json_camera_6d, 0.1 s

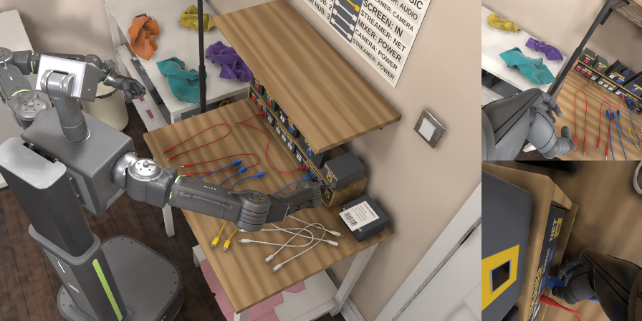R 243 67 1693, 0 -65 76, 5 76 65, 7, tips 12 30 104, 19 50 105, 5 49 106, -9 36 47, -19 35 43. L -369 -229 1703, 59 81 0, -47 34 -81, 10, tips 15 -23 91, 15 -56 92, 6 -36 62, -8 -34 55, -18 -32 50. Base. Camera 1395, 4 -62 -78
{"right": {"position": [0.243, 0.067, 1.693], "rotation": [0.999, -0.034, -0.032, 0.047, 0.758, 0.651], "gripper": 0.007, "thumb": [0.012, 0.030, 0.104], "index": [0.019, 0.050, 0.105], "middle": [0.005, 0.049, 0.106], "ring": [-0.009, 0.036, 0.047], "little": [-0.019, 0.035, 0.043]}, "left": {"position": [-0.369, -0.229, 1.703], "rotation": [0.652, -0.483, -0.585, -0.473, 0.343, -0.811], "gripper": 0.010, "thumb": [0.015, -0.023, 0.091], "index": [0.015, -0.056, 0.092], "middle": [0.006, -0.036, 0.062], "ring": [-0.008, -0.034, 0.055], "little": [-0.018, -0.032, 0.050]}, "base": [0.000, 0.000, 0.000]}

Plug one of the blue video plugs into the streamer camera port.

{"right": {"position": [0.243, 0.067, 1.693], "rotation": [0.999, -0.033, -0.035, 0.048, 0.757, 0.651], "gripper": 0.000, "thumb": [0.015, 0.047, 0.099], "index": [0.018, 0.043, 0.103], "middle": [0.005, 0.040, 0.102], "ring": [-0.009, 0.036, 0.047], "little": [-0.019, 0.036, 0.043]}, "left": {"position": [-0.369, -0.229, 1.703], "rotation": [0.651, -0.484, -0.585, -0.473, 0.343, -0.811], "gripper": 0.010, "thumb": [0.015, -0.023, 0.091], "index": [0.015, -0.056, 0.092], "middle": [0.006, -0.036, 0.062], "ring": [-0.008, -0.034, 0.055], "little": [-0.018, -0.032, 0.050]}, "base": [0.000, 0.000, 0.000]}
